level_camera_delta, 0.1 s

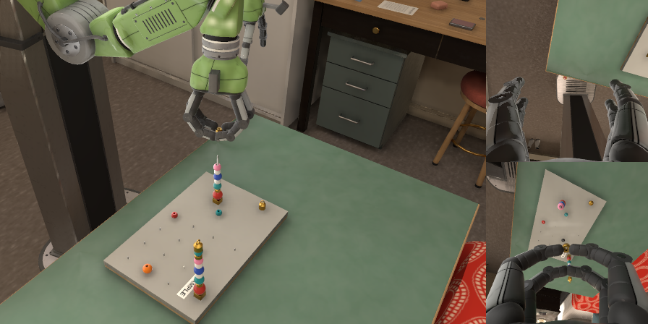R -26 488 664, -2 99 -15, 99 0 -17, 6, tips 18 -12 130, 18 11 130, -18 6 131, -18 -6 131. L 28 503 1026, 0 100 0, -34 0 -94, 126, tips 18 74 147, 18 -74 147, -18 -74 147, -18 74 147. Base. Camera 726, 2 63 77, 100 -4 0

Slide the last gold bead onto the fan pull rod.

R496523537501500501494t500504498i500494497m500493496r500507496 L500500500500500500500 B500500500
